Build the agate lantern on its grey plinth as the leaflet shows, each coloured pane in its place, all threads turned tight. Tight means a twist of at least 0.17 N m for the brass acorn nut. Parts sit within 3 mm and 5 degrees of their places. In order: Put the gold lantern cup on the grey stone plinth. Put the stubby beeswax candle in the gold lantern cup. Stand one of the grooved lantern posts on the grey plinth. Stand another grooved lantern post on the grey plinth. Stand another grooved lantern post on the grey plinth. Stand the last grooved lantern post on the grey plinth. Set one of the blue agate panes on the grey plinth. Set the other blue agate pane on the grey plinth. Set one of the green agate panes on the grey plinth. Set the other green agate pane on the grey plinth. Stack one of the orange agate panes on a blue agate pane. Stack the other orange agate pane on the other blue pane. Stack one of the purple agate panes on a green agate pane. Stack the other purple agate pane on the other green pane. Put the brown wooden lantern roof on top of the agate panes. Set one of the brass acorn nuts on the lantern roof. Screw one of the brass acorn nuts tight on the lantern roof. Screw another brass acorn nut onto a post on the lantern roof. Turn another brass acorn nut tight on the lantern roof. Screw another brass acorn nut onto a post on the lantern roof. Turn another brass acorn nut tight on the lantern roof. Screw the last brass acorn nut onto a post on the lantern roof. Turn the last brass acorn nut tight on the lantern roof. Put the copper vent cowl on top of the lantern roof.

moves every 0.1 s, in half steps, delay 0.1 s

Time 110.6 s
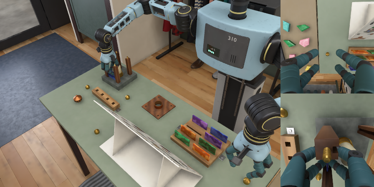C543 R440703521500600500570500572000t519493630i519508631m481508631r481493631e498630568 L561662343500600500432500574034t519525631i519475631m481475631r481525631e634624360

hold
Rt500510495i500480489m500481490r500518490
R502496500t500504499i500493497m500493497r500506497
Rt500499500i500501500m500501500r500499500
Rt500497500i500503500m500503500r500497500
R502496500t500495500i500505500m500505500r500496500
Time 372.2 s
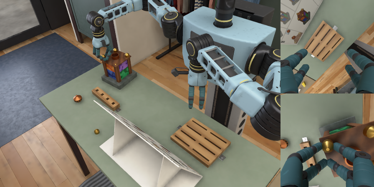C543 R434682525500600500585500553017t519485631i519518630m481506627r481494627e499624564 L538662416500600500517500599079t519548631i519452631m481452631r481548631e574619350

R502504500
hold
hold
R496498500498546500500
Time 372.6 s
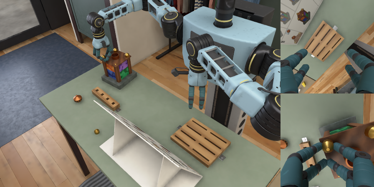C543 R433683525500600500585500553017t519485631i519518630m481506627r481494627e499624564 L538662416500600500517500599079t519548631i519452631m481452631r481548631e574619350

R488498497496594500500i501481493m500493497r500507497
R482498498496630500500e486504495
R482498500498644500500t500511495i501482493m500494497r500506497e486504495
R482498504498648500500e486506495
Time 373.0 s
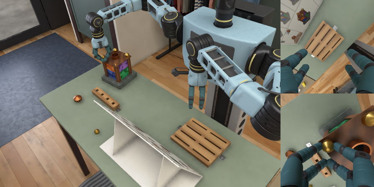C543 R432683525500600499599500516017t519485631i519519630m481506627r481494627e498624564 L538662416500600500517500599079t519548631i519452631m481452631r481548631e574619350

R483498509500650500500t500511496i501483494r500506498
R485498515500650500500i501482493r500507497
R488498517500650500500t500513496i501479492m500491496r500509496
R492498519500650500500t500513495e500498500
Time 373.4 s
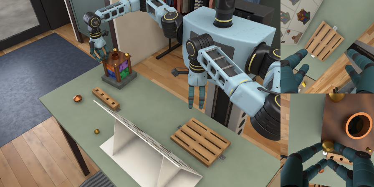C543 R428683526499600499579500438018t519485631i519519630m481506627r481494627e496624563 L538662416500600500517500599079t519548631i519452631m481452631r481548631e574619350

R496498522500650502500i500480492m500492496r500508496e506500503
R502498522500650502500t500512496i500482493m500493497r500507497e506500503
R506498523500650500500t500511496i500483493m500495497r500506497e508496503
R510498521500650500500t500510496i500483494m500495498r500505498e508494503
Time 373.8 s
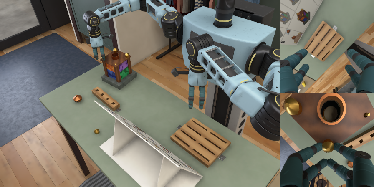C543 R427683530498600500497500400018t519485631i519519630m481506627r481494628e497624563 L538662416500600500517500599079t519548631i519452631m481452631r481548631e574619350

R514498519500642500500i500484494m500496498r500504498e514496505
R513498513500604500500
R508498505500552500500t500507497i500488496m500497498r500503498
R498498496500476500500t500502499i500496499m500499499r500501499
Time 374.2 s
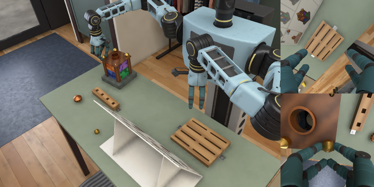C543 R428683532499600501436500423018t519485631i519519631m481506628r481493628e499623564 L538662416500600500517500599079t519548631i519452631m481452631r481548631e574619350

R493498485500412500500t500499500i500501500m500501500r500499500
R492498479500368500500t500497500i500503500m500503500r500497500
R494496475500348500500t500495500i500505500m500505501r500495501e486506495
R500496476500342500500e490510497
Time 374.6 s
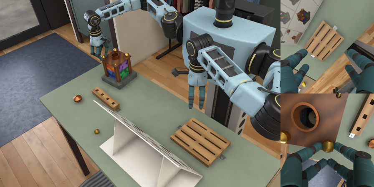C543 R428683531499600501462500408022t519482631i519521631m481507628r481492628e498623563 L538662416500600500517500599079t519548631i519452631m481452631r481548631e574619350

R506498476500340500500i500502500m500503500r500497500e492508497
R512498477500340500500i500498500m500507501r500494501e498506500
R518498480500340500500m500508502r500493502e504504502
R522498482500340500500m500508502r500492502e504504502
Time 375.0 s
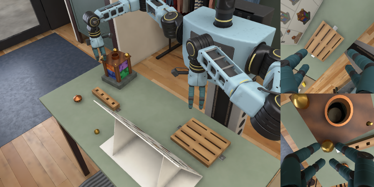C543 R428683527499600499557500418028t519479631i519523631m481514628r481486628e496624563 L538662416500600500517500599079t519548631i519452631m481452631r481548631e574619350

R523498488500340500500m500506502r500494502e510504505
R525500492500340500500
R526500498498342500500
R524500502498360500500
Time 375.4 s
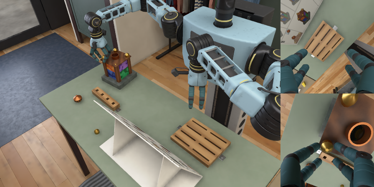C543 R431683525500600499598500481027t519479631i519521631m481520630r481480630e497624563 L538662416500600500517500599079t519548631i519452631m481452631r481548631e574619350

R520498504500386500500r500499500
R514498503500426500500m500501500
hold
hold
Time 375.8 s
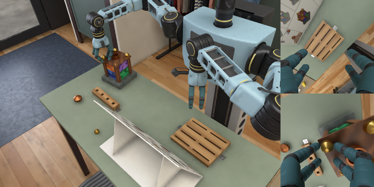C543 R434683525501600499588500547027t519479631i519521631m481521631r481479631e499624564 L538662416500600500517500599079t519548631i519452631m481452631r481548631e574619350

hold
hold
hold
Rt500505500i500496500m500496500r500504500
hold
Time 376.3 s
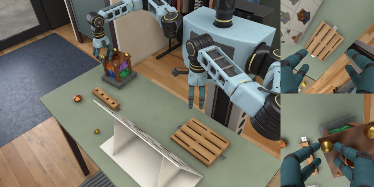C543 R434683525501600499585500553027t519479631i519521631m481521631r481479631e500623564 L538662416500600500517500599079t519548631i519452631m481452631r481548631e574619350

Rt500505500i500496500
Rt500499500i500501500m500496500r500504500
Rt500502499i500498499m500499500r500501500
Rt500507498i500490497m500492498r500508498
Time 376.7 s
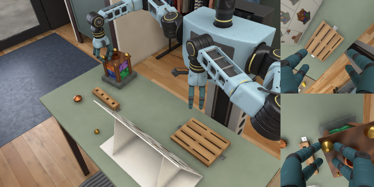C543 R434683525501600499585500553023t519481631i519520631m481517631r481483631e500623564 L538662416500600500517500599079t519548631i519452631m481452631r481548631e574619350

Rt500513496i500482494m500486494r500514494
Rt500515494i500478491m500482491r500518491
R502498498500508500500m500486493r500514493
R496498496500546500500t500515494i500478491m500491496r500509496e496508500
